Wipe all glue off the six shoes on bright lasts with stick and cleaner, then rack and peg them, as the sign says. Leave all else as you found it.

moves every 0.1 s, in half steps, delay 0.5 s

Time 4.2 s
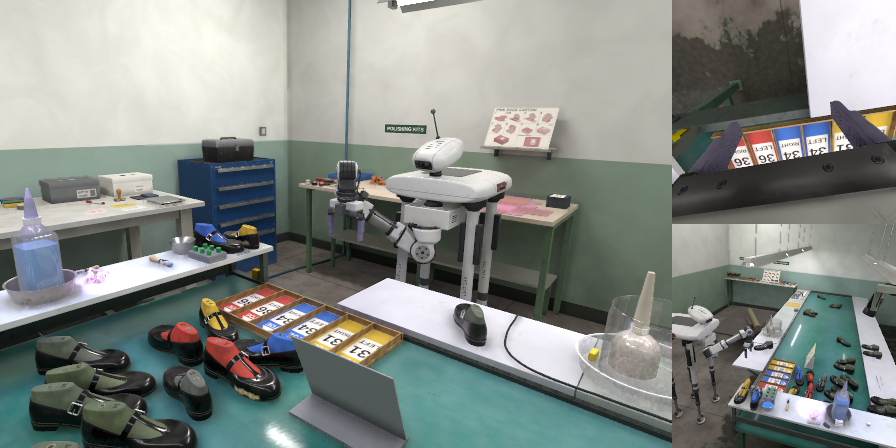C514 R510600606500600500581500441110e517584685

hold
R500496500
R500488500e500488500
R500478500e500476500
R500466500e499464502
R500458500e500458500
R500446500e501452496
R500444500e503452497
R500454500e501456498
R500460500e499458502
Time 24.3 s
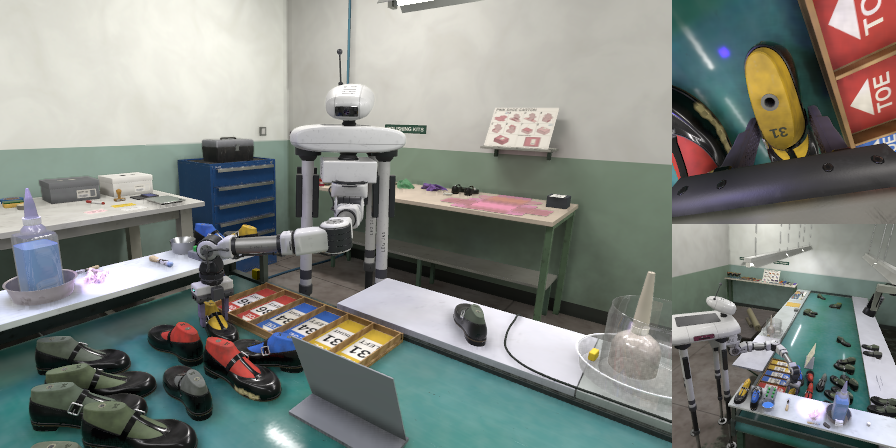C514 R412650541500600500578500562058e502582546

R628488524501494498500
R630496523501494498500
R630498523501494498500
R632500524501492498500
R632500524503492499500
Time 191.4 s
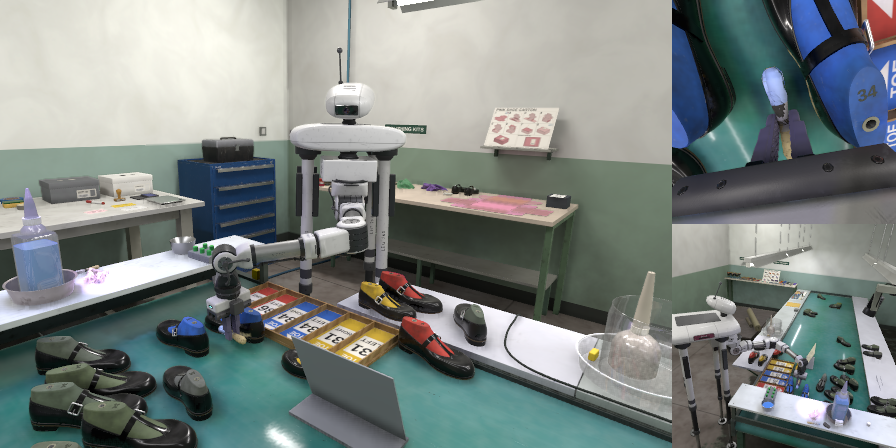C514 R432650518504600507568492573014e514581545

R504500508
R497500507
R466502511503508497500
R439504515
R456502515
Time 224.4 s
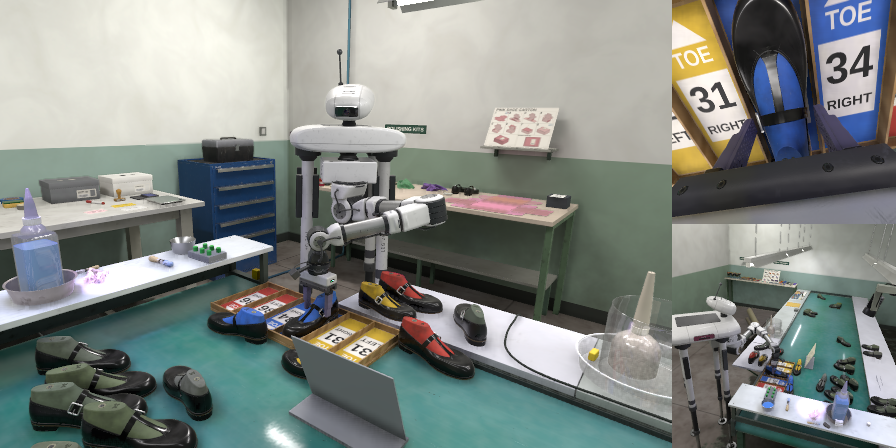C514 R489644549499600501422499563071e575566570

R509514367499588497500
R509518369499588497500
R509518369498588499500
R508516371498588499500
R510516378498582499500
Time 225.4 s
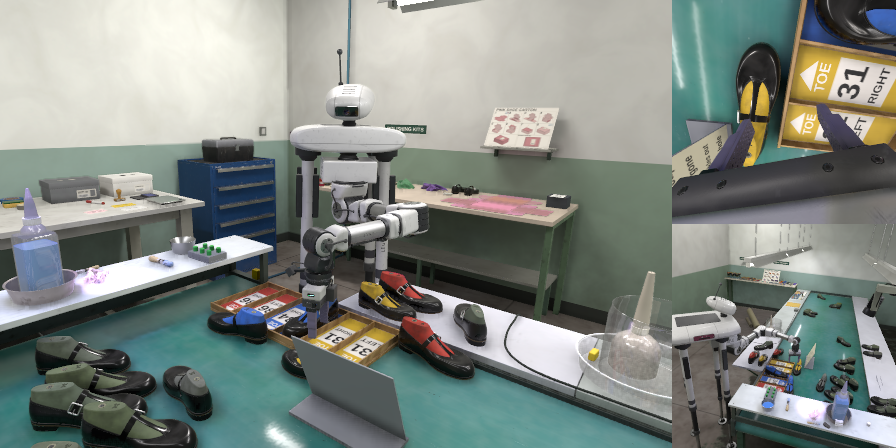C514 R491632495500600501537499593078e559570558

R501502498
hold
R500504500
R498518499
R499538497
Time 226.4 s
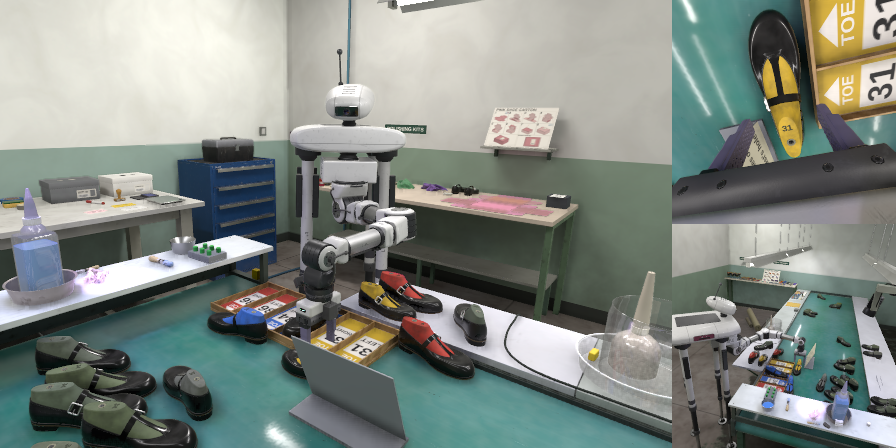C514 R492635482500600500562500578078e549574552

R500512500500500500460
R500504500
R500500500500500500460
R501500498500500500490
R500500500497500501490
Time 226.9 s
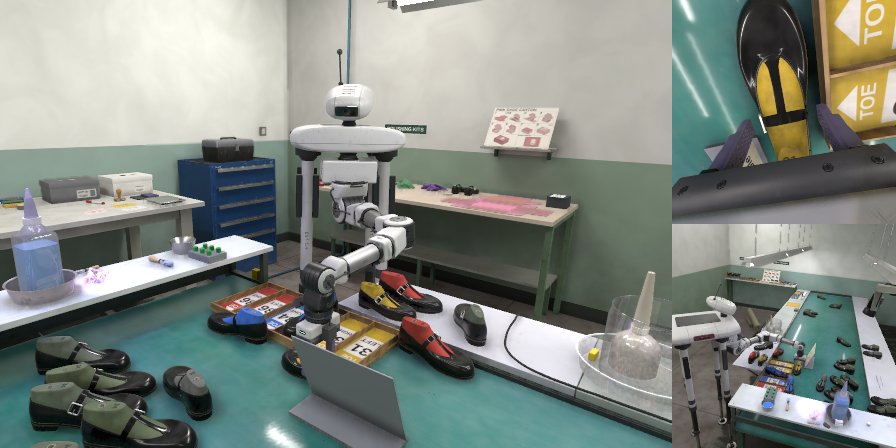C514 R492649482500600501562499579078e549581552

R500500500497500501490
hold
hold
R498500499500500500500
hold
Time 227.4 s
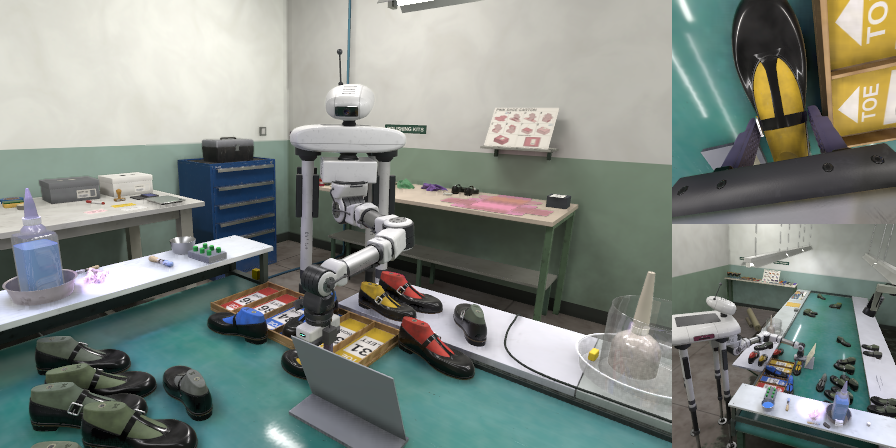C514 R492650482501600501562499578058e548581552

hold
R500490500
R500478500
R508454507500490500500
R516440519500476500500
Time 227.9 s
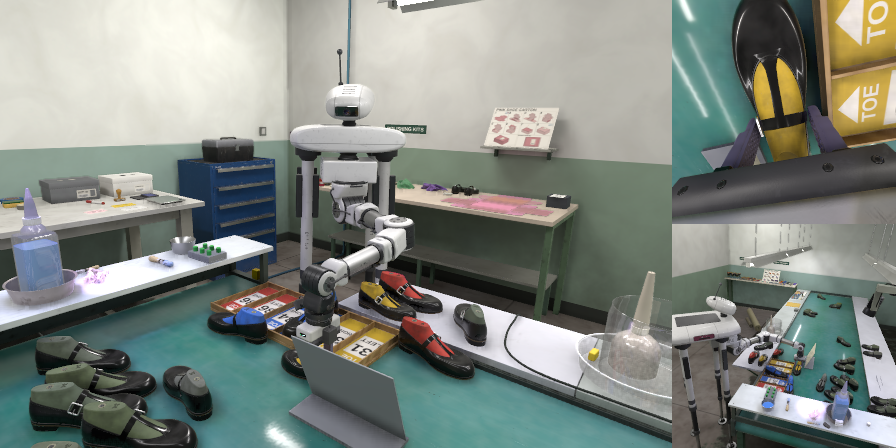C514 R492650482501600501562499578058e549581552

R538438542500450500500
R557450564500424500500
R570466575502408501500e590480557
R572482581502404501500
R570494580502404501500
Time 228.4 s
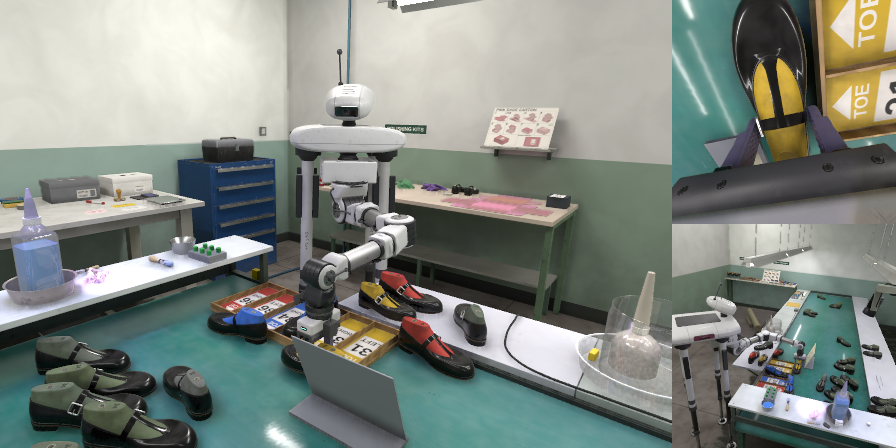C514 R493644483501600500558499581058e550579552

R570496580502406501500
R570500580502406501500
R566506576502412501500
R550516559499430502500
R534524540500452500500
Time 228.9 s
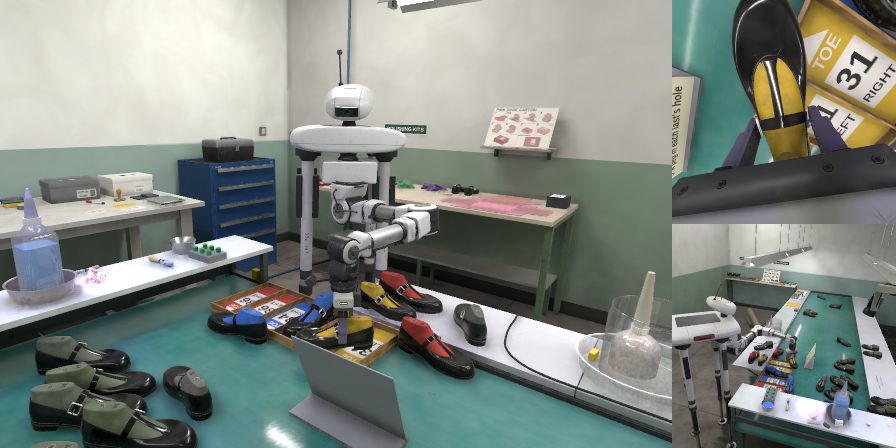C514 R508636500500600500491500600058e568572564

R518518520502476501500
hold
hold
hold
R499512502497500501500
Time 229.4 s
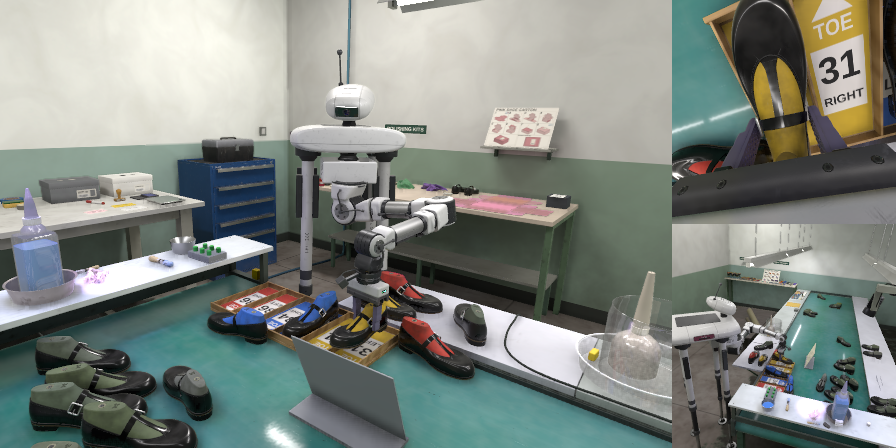C514 R524638517499600500427499568058e586569581

R499526502
R501536503
R500534500500500500510
R500522500500500500509
hold
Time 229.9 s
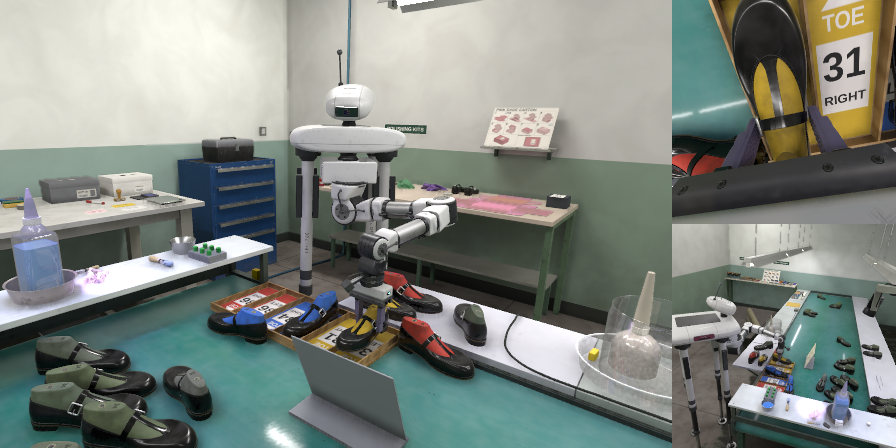C514 R526640519499600501422499563058e588570584

hold
hold
hold
hold
hold
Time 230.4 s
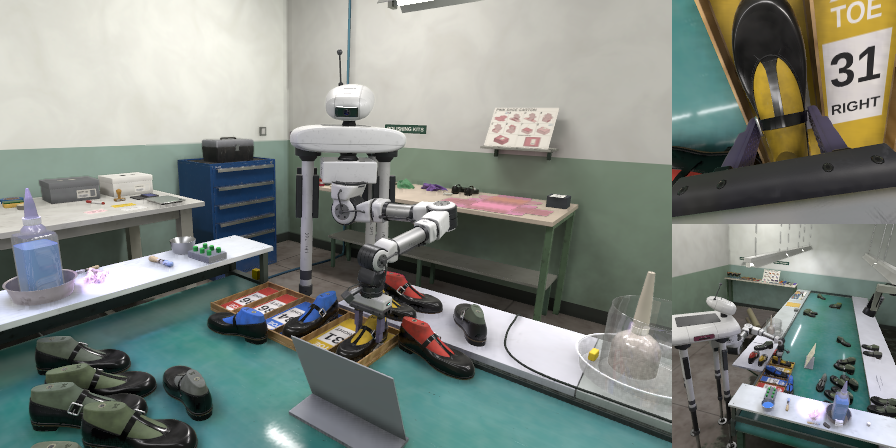C514 R526648519499600500422499563058e588574584

R500466500
R505432504500496500521
R533418521500476500500
R563430543500452500500
R586448566500430500500e546466600
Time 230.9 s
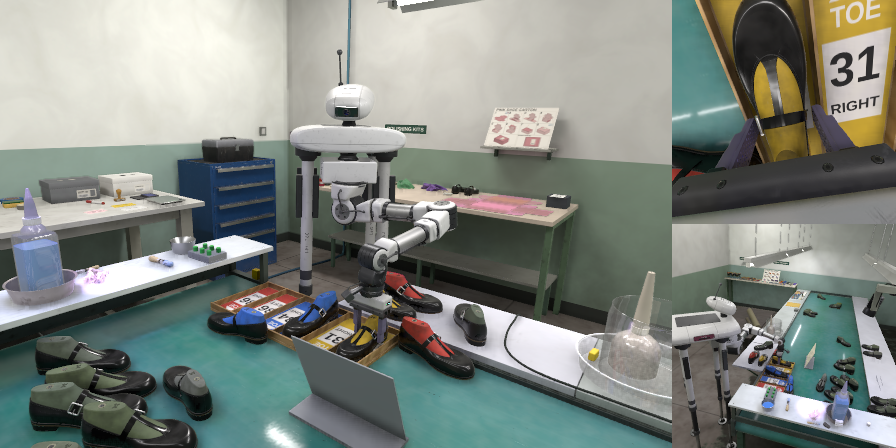C514 R526647519499600500422499563067e588574584

R587464588500418500500e546474618
R576476605500414500500
R561480617503412499500
R547482625503414499500
R542484627502414501500
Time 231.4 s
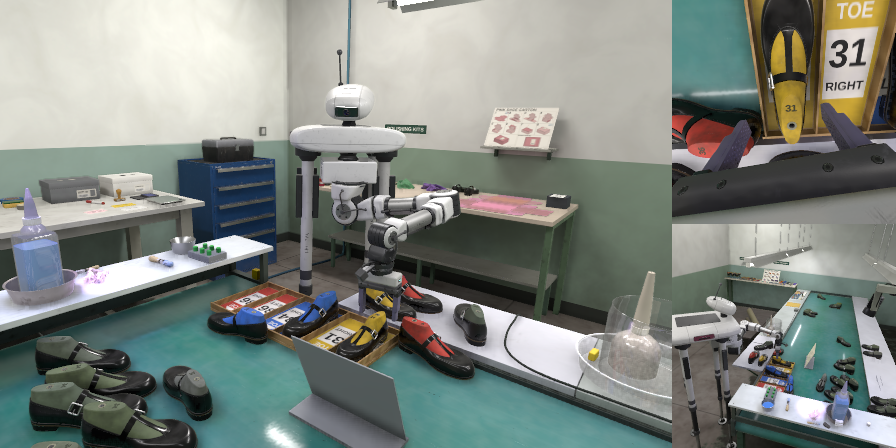C514 R534632525499600500410499544088e592566592

R536484627502418501500
R530486620502422501500
R522490600502436501500
R517492575502454501500
R509496540502476501500
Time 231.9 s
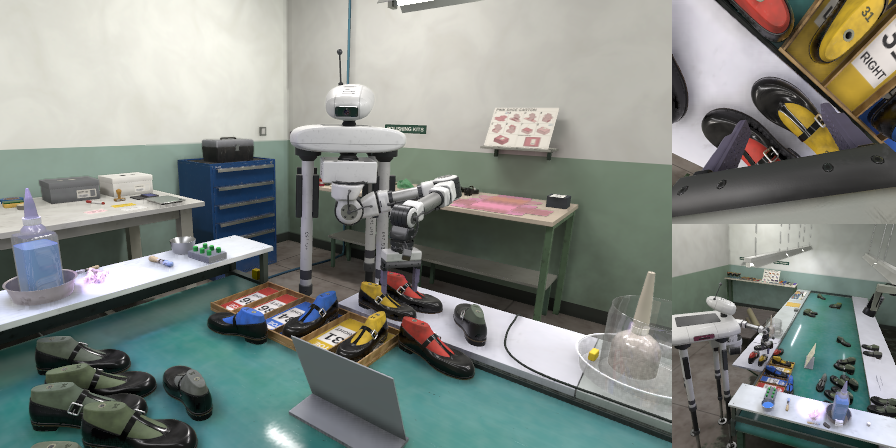C514 R551626550500600499403500476088e601558625

hold
R500500500502498501500
hold
hold
R500520500
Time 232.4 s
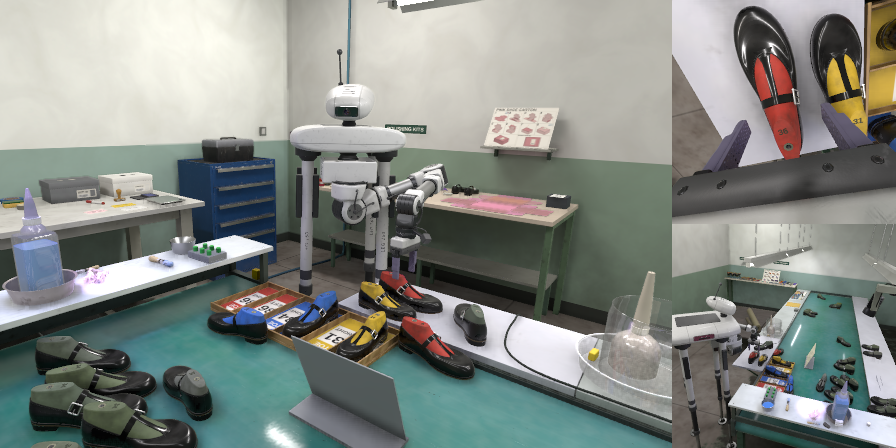C514 R559622578500600499436499423088e597552659

R502540501e509522493
R502558501e512530492
R502564501500498500500e511530487
R500556500
R500540500498500499460
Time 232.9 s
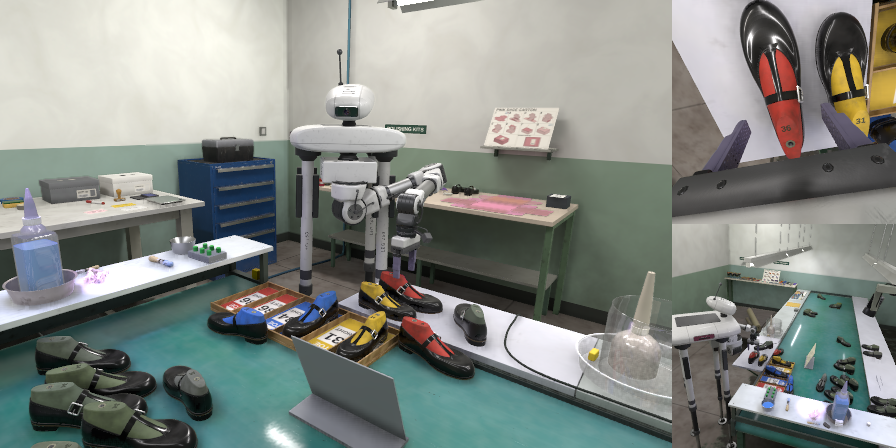C514 R559623579499600500438500422088e596552660

R500522500499500497460
R500512500500500500460
R500504500500500500460
R500502500500500500460
R500500500500500500490
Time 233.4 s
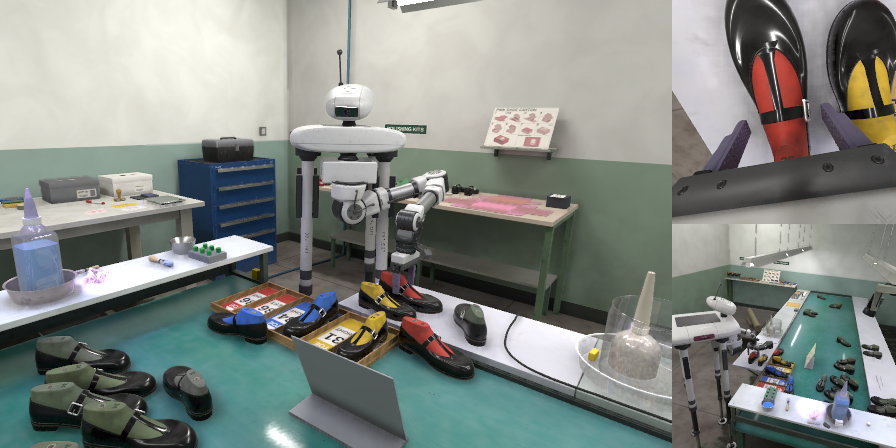C514 R559637579499600500439500421088e599558658

R500500500500500500490
R500500500500500500490
hold
hold
hold
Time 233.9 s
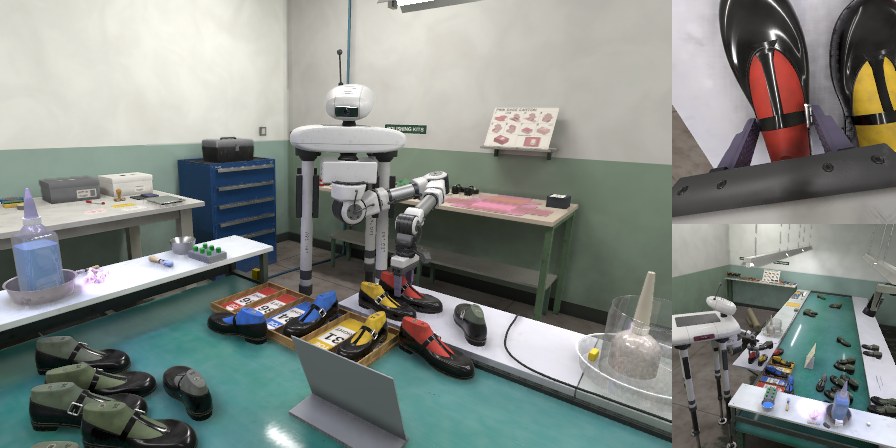C514 R559639579500600500438500421064e599559657

hold
hold
R500490500
R500478500
R500454500
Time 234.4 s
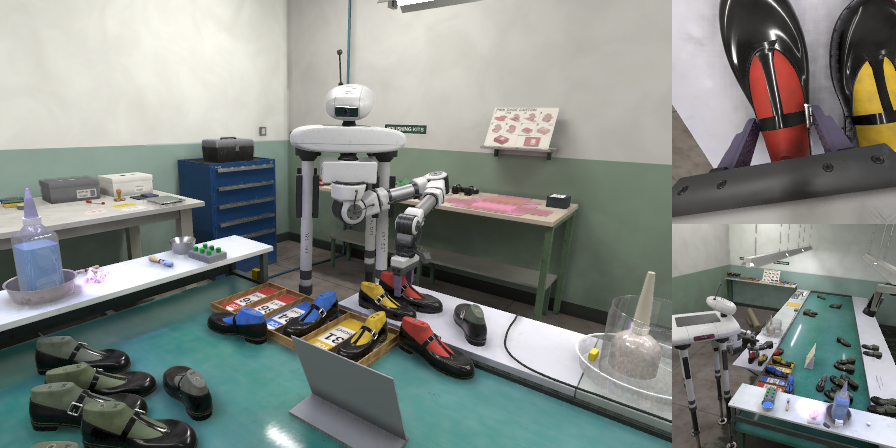C514 R559639579500600500438500421064e599559657

R496432499
R486402493500506500500
R465388485500512500500
R433404475498522499500e507486441
R403434463498532499500e522504397
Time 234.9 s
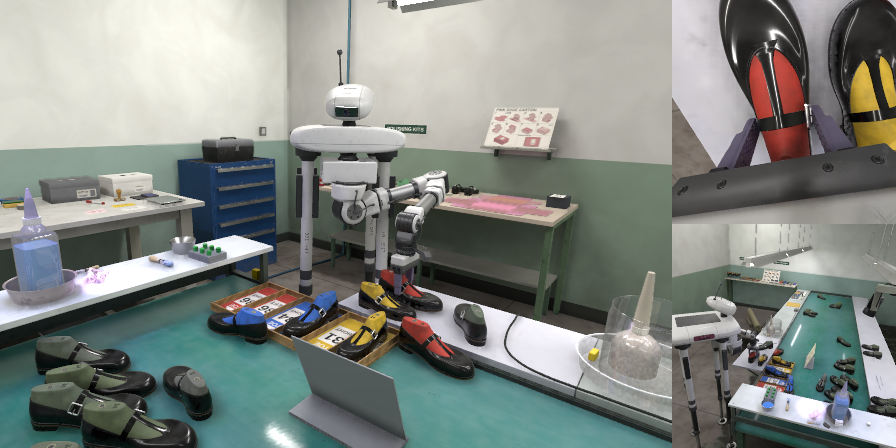C514 R559637579499600500438500421064e599558658

R384470456500540500500e518498361
R376494454500542500500e501486342
R372510454500542500500e495512325
R374512455499542502500e476514324
R372514459499542502500e456500334
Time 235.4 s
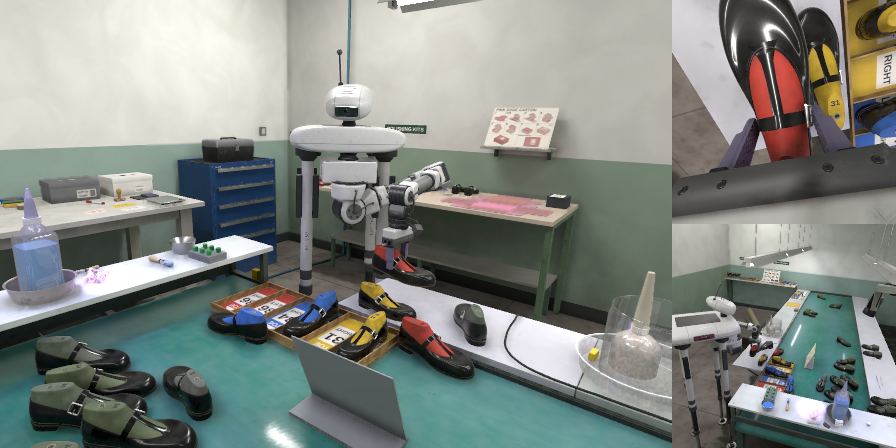C514 R549614575500600500430500428064e597550654

R371512467498544499500e435490343
R367514478498546499500e421492351
R368514489499546502500
R368514504499546502500
R369514519499548502500
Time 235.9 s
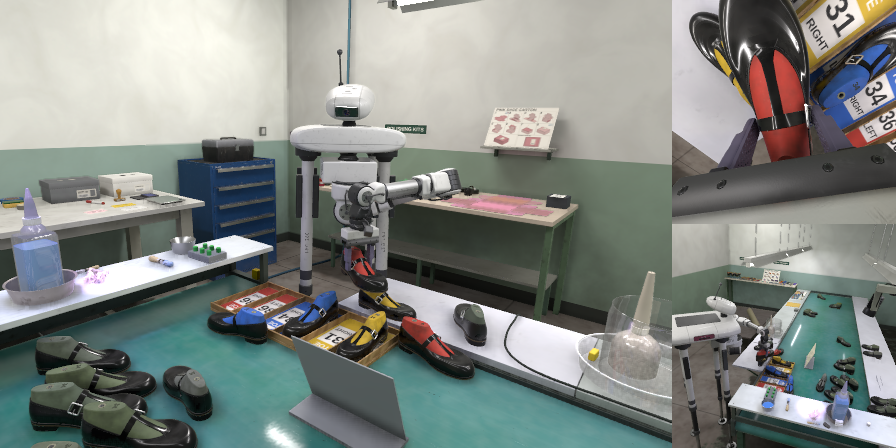C514 R517614564500600501409500459064e597551614

R373516536500548500500
R379516551500546500500
R386514566497546501500
R391514579499544502500
R396516585499542502500e366510448
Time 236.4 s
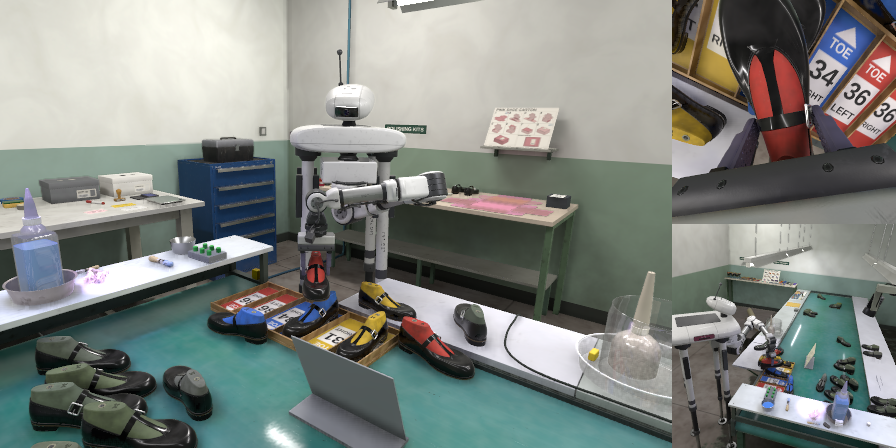C514 R483618562500600501400500499064e576549577

R400522584499540502500
R406534580499540502500
R418548572500534500500
R444556547500522500500
R473554522500512500500
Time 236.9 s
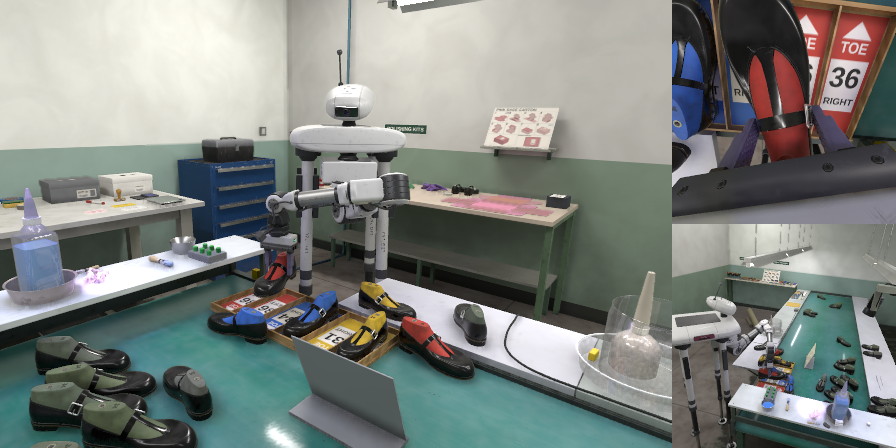C514 R454623578500600501408500538064e544549556

R492532505
R499510502
hold
R502496501499500502500
R501496498
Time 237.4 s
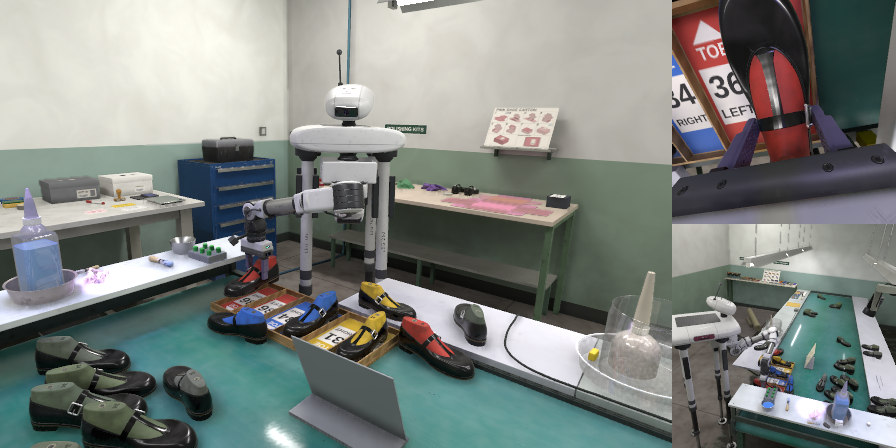C514 R434635595500600500422500562064e510554549

hold
hold
hold
R498510499
R494526498497498501500
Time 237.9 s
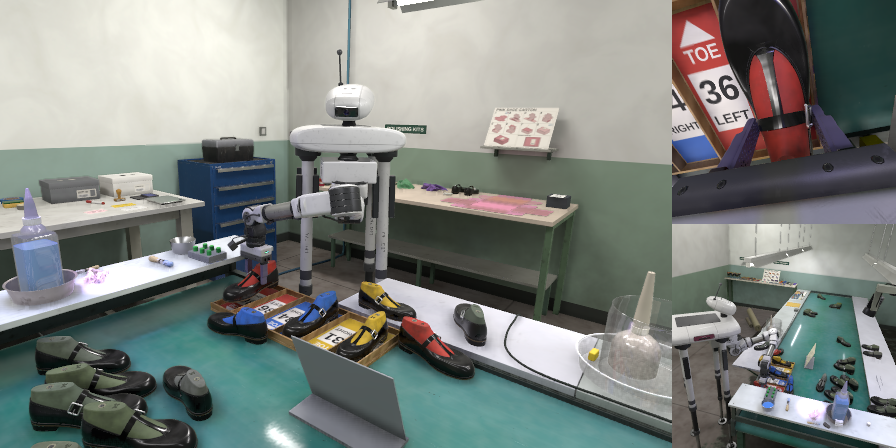C514 R434638596500600500423500563064e508556548

R494534500
R498534499499500502510
R500522500499500502509
hold
hold
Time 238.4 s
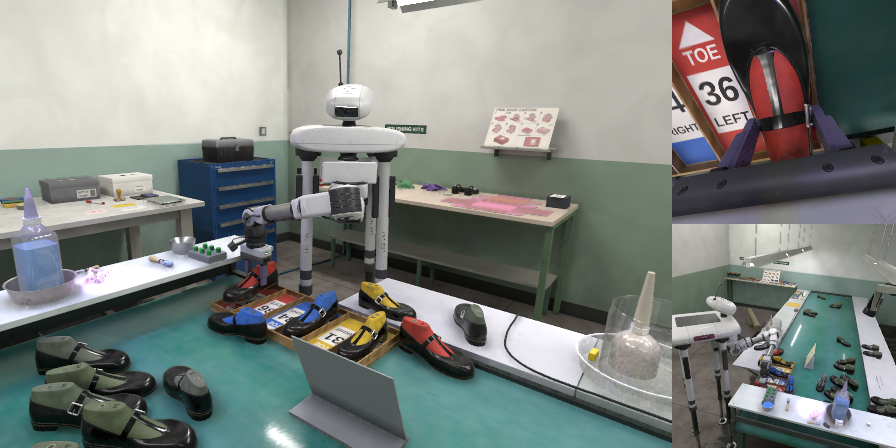C514 R434640596500600500423499563064e508557548

hold
hold
hold
hold
R500466500
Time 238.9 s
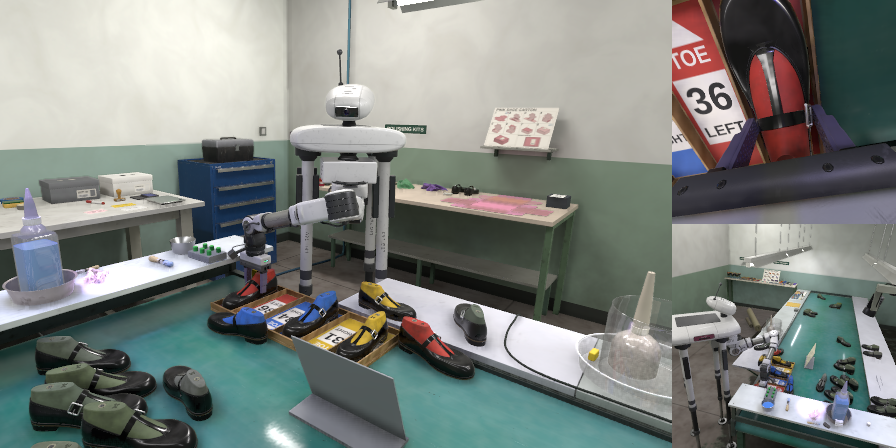C514 R433646596499600499422500563074e506560548

R498434493500504500500
R487428455500530500500
R475448412501558498512
R467472379501578498500
R465490365501588498500
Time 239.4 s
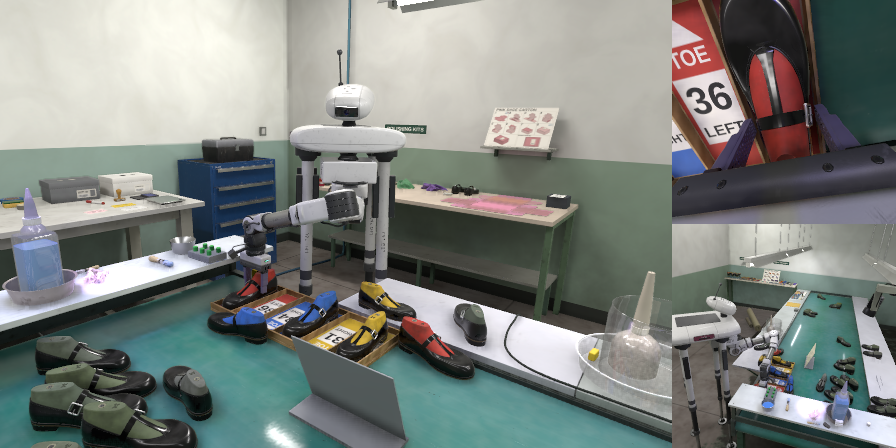C514 R433645596499600499422499563073e506560548

R476500359500596500500
R493504359498600499500
R520506362498600499500
R540506372498594499500
R547504398498576499500
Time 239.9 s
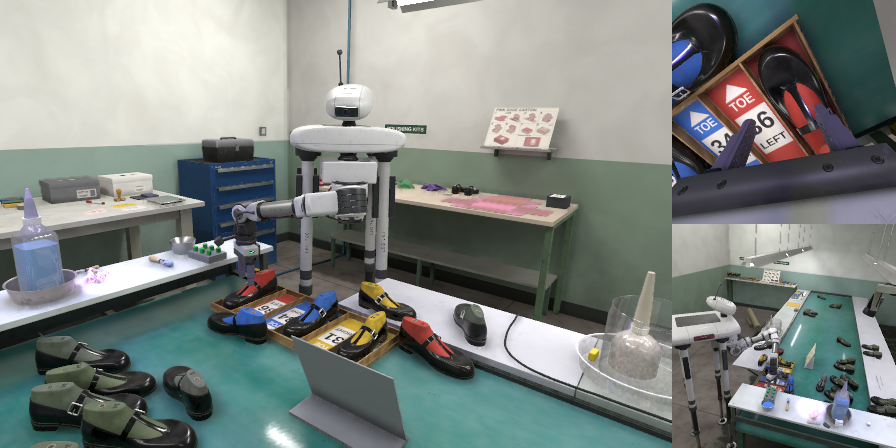C514 R427632577499600500455499589073e512557548

R541502430498556499500
R524500464498532499500
hold
hold
R500502500
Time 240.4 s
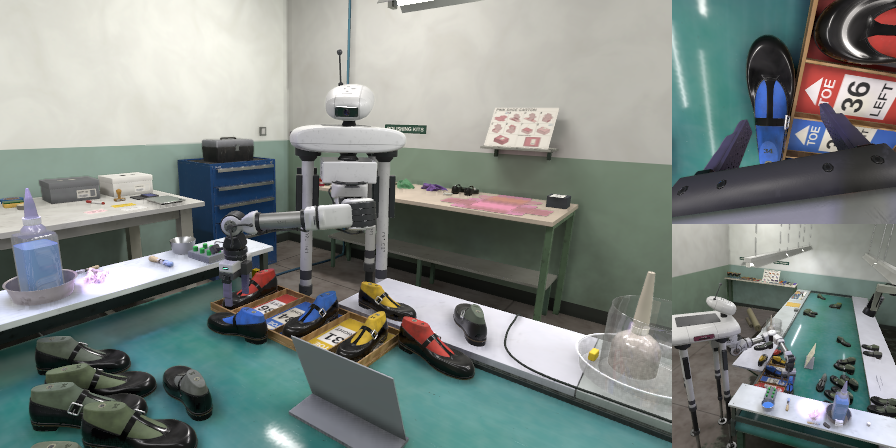C514 R430633542500600501537499593085e519565546

R500506500
R500532500
R500562500
R501574498
R501564498500500500460
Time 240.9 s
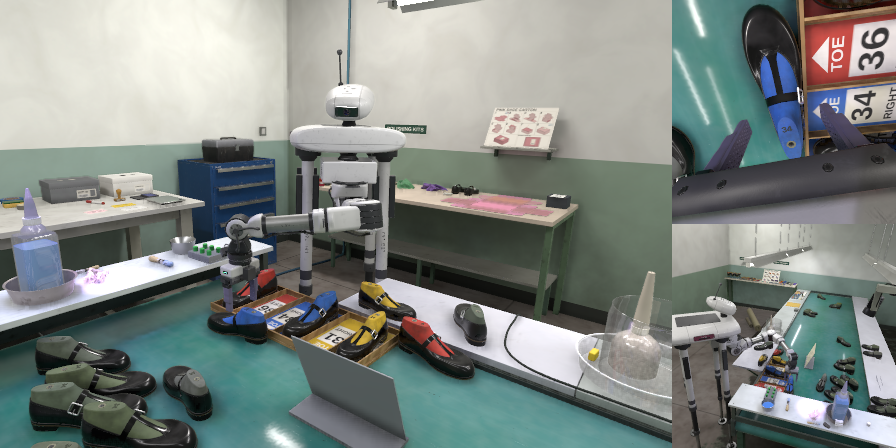C514 R434633536500600500554500584085e524567546

R500540500499500502460
R500520500499500502460
hold
R500502500500500500460
R498500499500500500490
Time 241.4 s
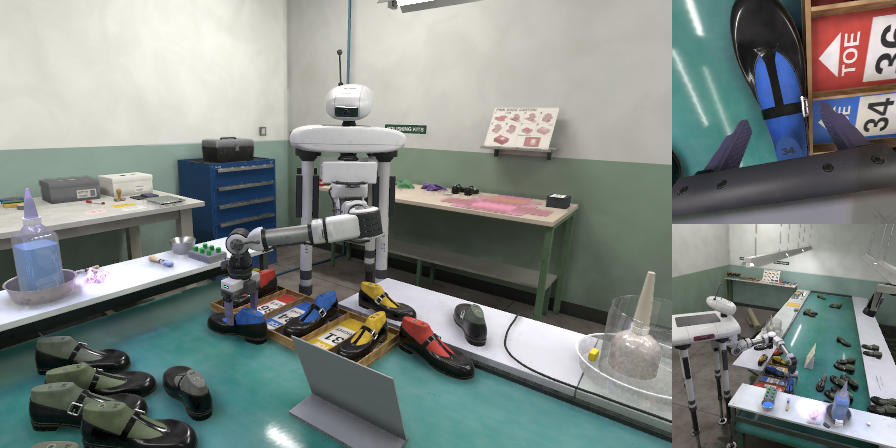C514 R434645535501600500554499584085e523572546

R500500500500500500490
R500500500500500500490
hold
hold
hold
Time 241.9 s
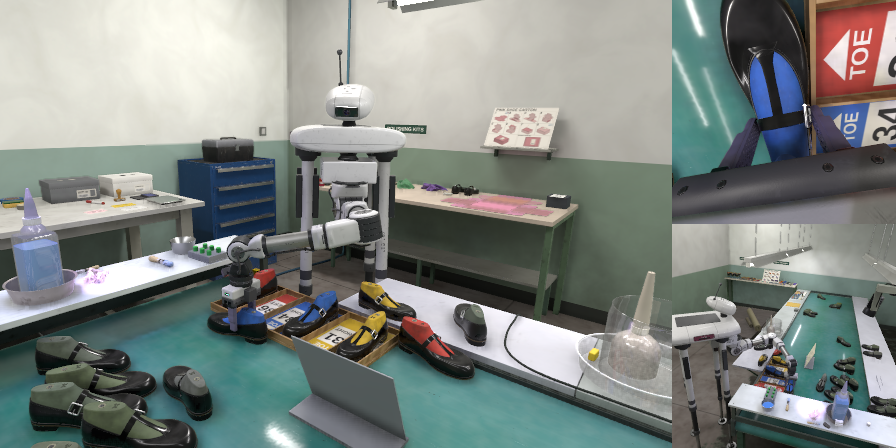C514 R434649535500600500554500584062e523575546

hold
R498486499
R498470499
R498444499
R505426504500496500500
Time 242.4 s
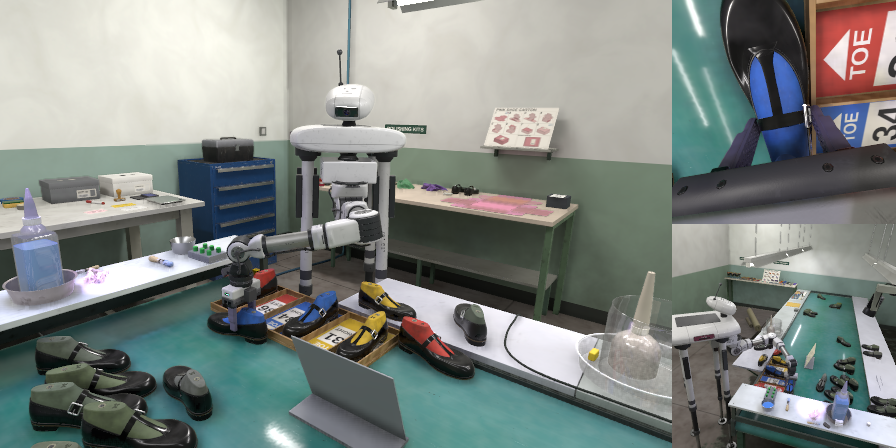C514 R434649535500600500554500584062e523575546

R529434524500468500500
R555456546500436500500e561470514
R573482562500414500500
R577498567502408501500
R579508568502406501500
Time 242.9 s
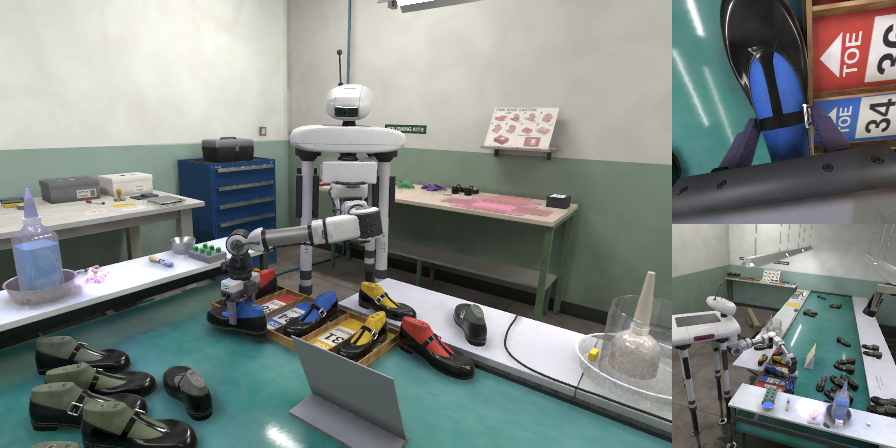C514 R434644535500600500554500584062e523572546

R579510568502406501500
R577510567500408500500
R574510564500412500500
R561510553502428501500
R544506538502448501500
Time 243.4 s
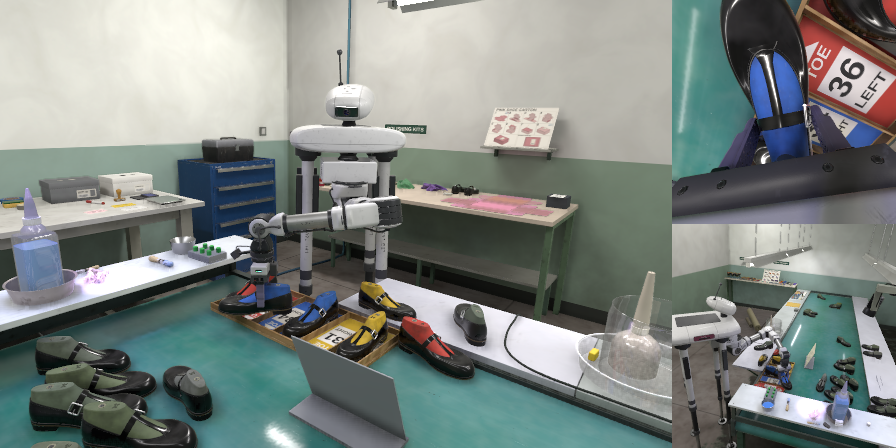C514 R450635548500600500493500600062e538564550

R523502519500472500500
R508498507500490500500
hold
hold
R499510502
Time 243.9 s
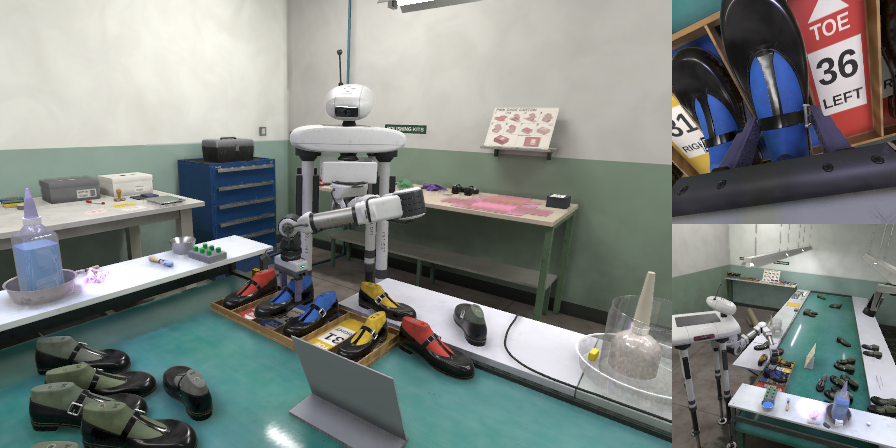C514 R468638563499600500428499569062e556559558

R500526504
R500536504e495524492
R499536502498500499510e497526490
R500522500497500501509e501516496
hold
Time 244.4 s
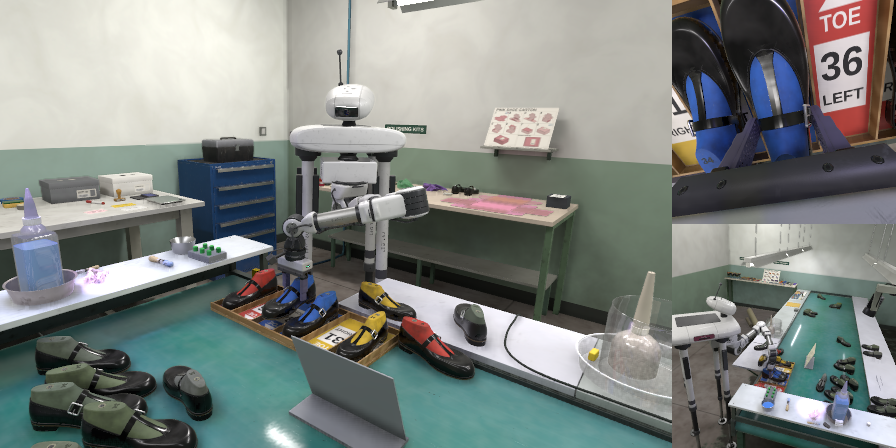C514 R470639565500600500422499563062e558559560

hold
hold
hold
hold
hold
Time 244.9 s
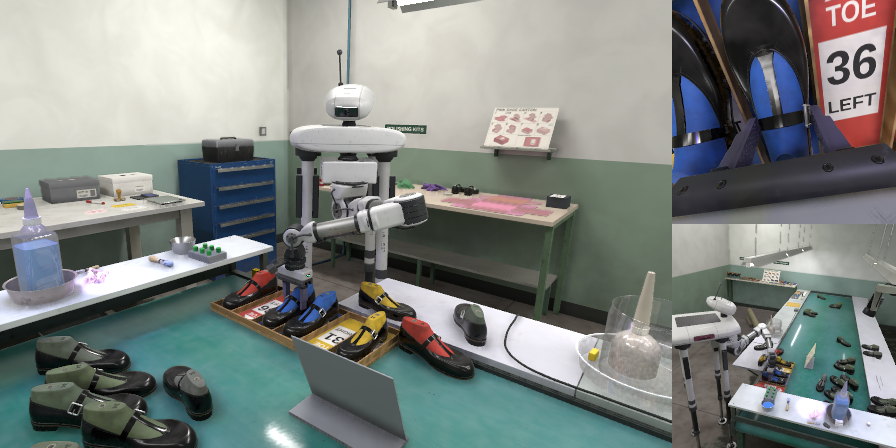C514 R470646565499600500423500563065e557564558

R500466500
R504430500501498498500
R529408498500482500500
R560410499502460501509
R598430496502436501500
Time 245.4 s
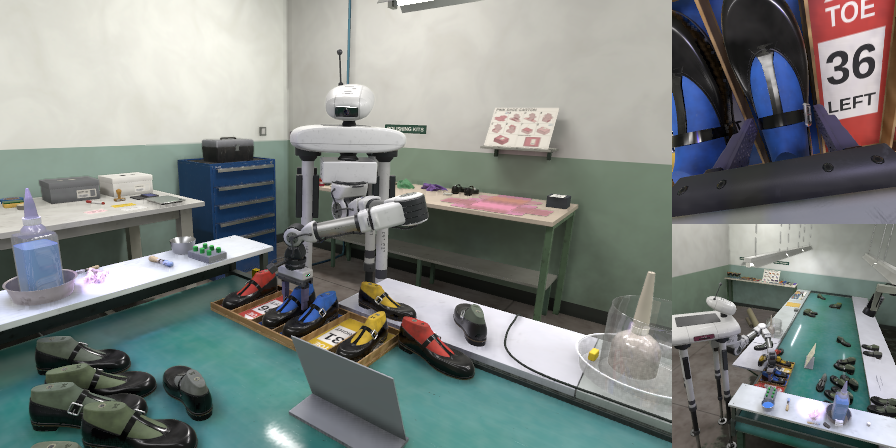C514 R470646565499600499423500563071e558563558

R622456494501420498500
R634476495501410498500e608484632
R638486496502408501500e604524637
R639488494502406501500e590532641
R639490494501408498500e568514643
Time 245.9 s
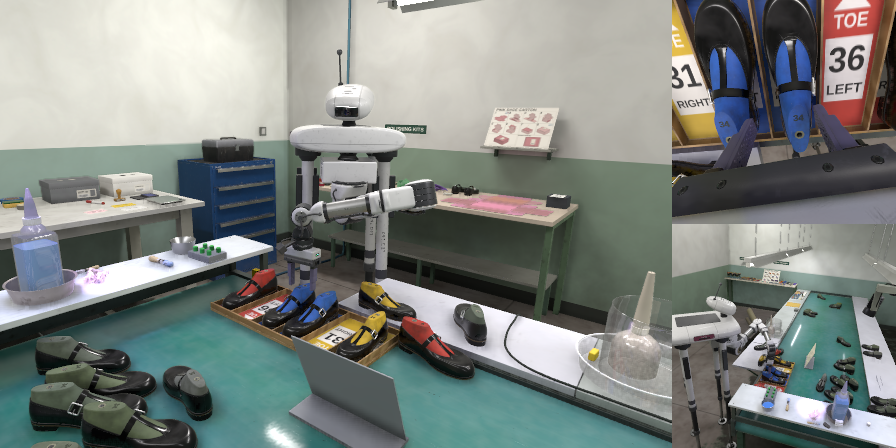C514 R478628565499600500412499548071e565554566

R637494494501410498500e542498638
R630500495501414498500e528496626
R602512496501432498500
R567522497501456498500
R531520497500480500500
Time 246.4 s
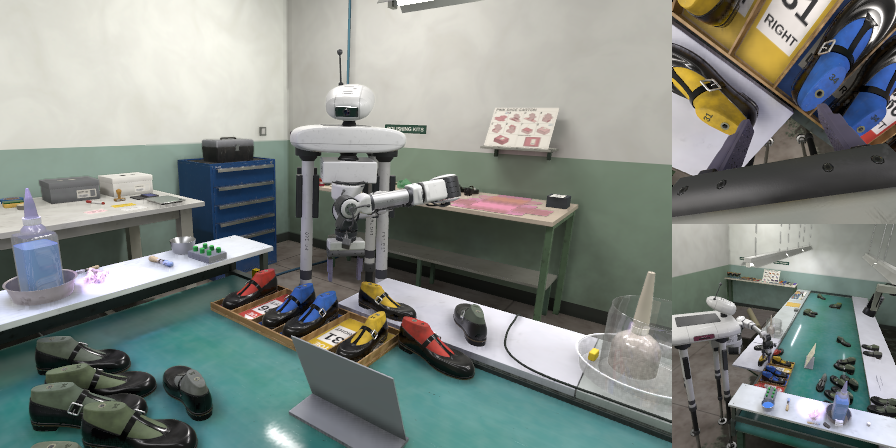C514 R513622563499600500405499470080e593554599

R510510497500494500500
R500502500
hold
R500504500
R498532499
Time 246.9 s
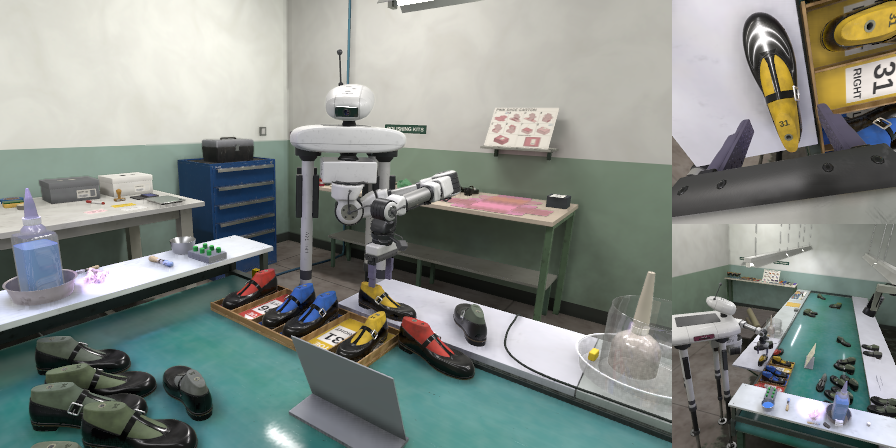C514 R537624562500600500436500423080e600554626

R497562501
R497574501500502500500
R500566500500502500460
R500542500500500500460
R500518500500500500460
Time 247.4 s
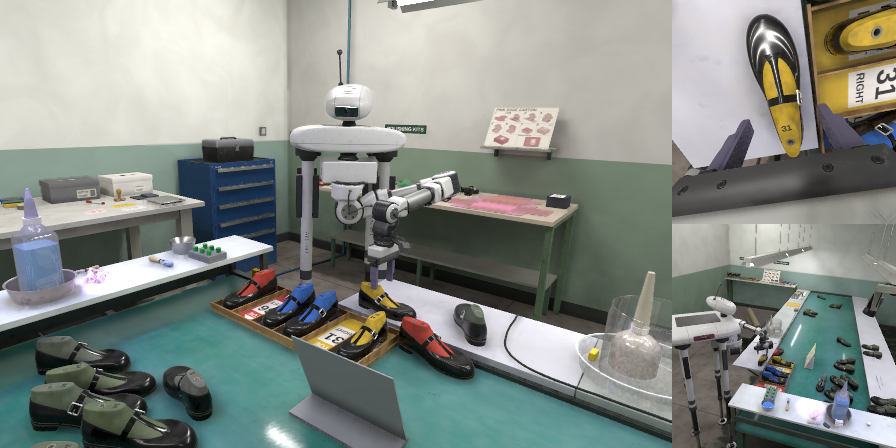C514 R539626561500600500438500421080e600555627

R500504500
R500502500498500499460
R500500500498500499460
R500500500500500500490
R500500500500500500490
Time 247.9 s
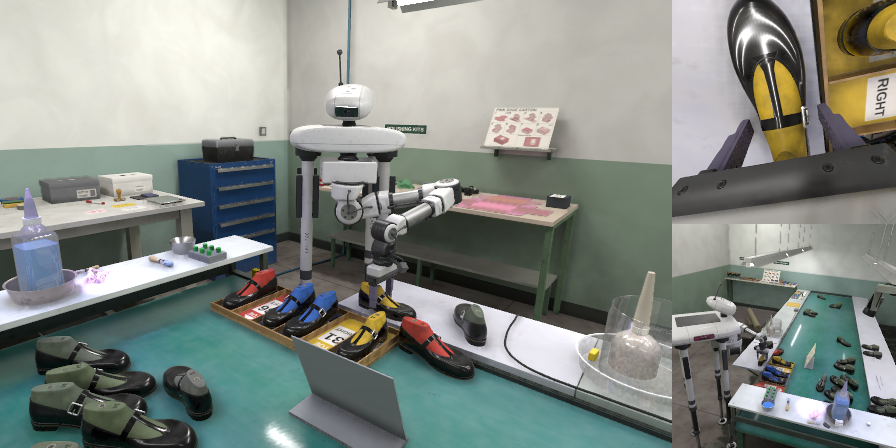C514 R538640562500600500438500422080e602561623

R500500500500500500490
hold
hold
R500490500
R500478500
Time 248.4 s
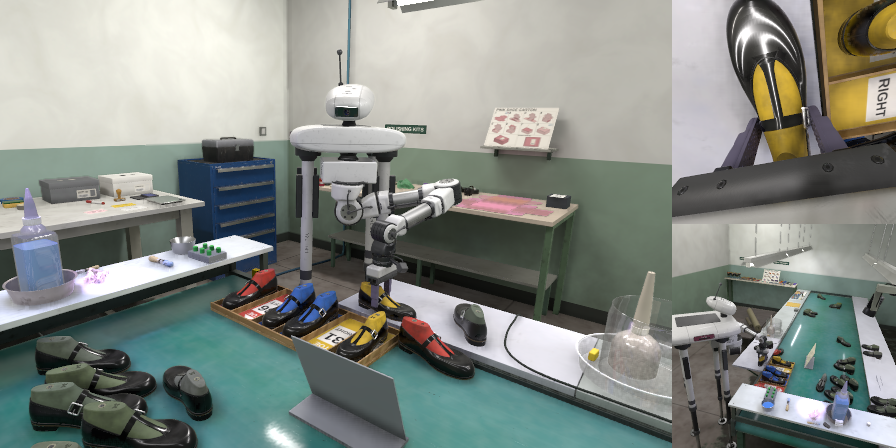C514 R538641562500600500437500422058e602562623

R499454497500502500500
R492436493500510500500
R474420478500536500500e490476475
R455418460500562500500
R442438448500582500500
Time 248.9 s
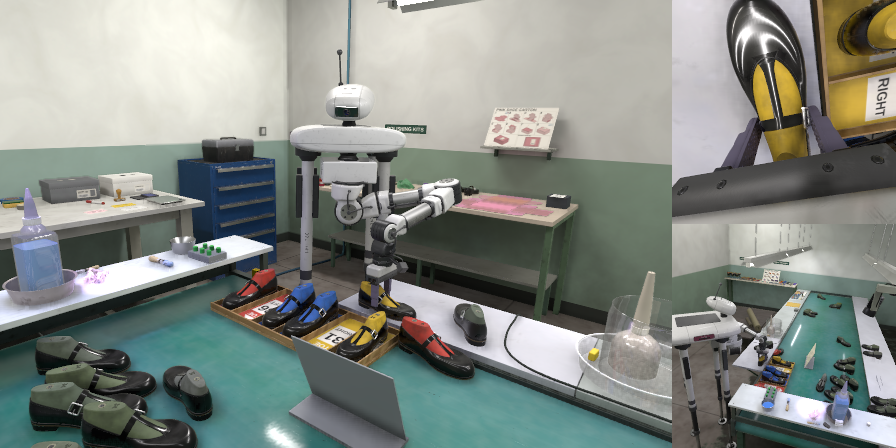C514 R538640562500600500437500422058e602561623

R438464445498590499500
R436486444497592501500
R436498444500592500500
R436510444500592500500
R438524445500592500500
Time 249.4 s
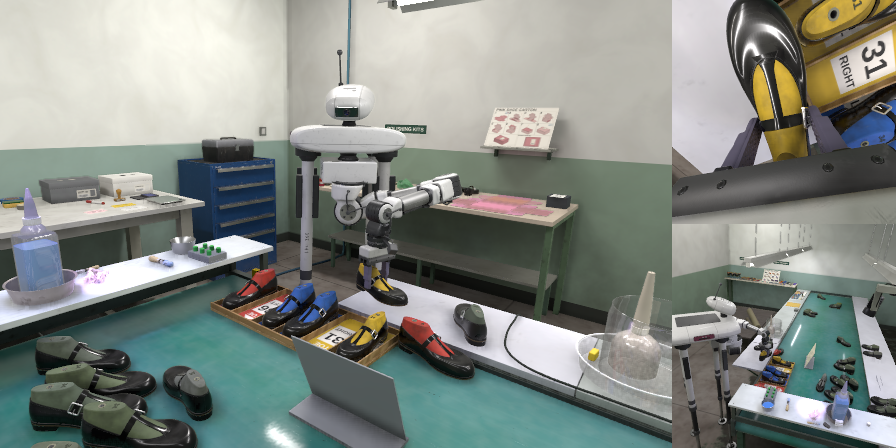C514 R532623556500600500417500445058e599556619

R444550449497584501500
R450574456499572502500
R469578474500546500500
R487564489498520499500
R498534499
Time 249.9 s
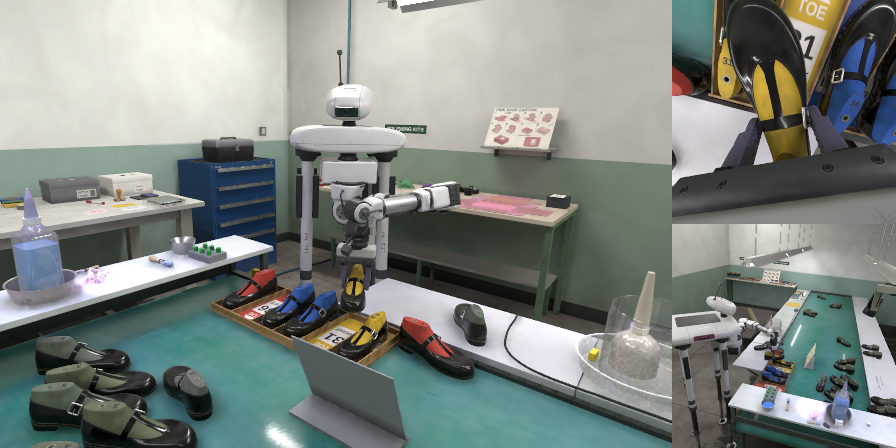C514 R515622542500600501403500524058e592559594

hold
R500498500
hold
R500500500
R503512499
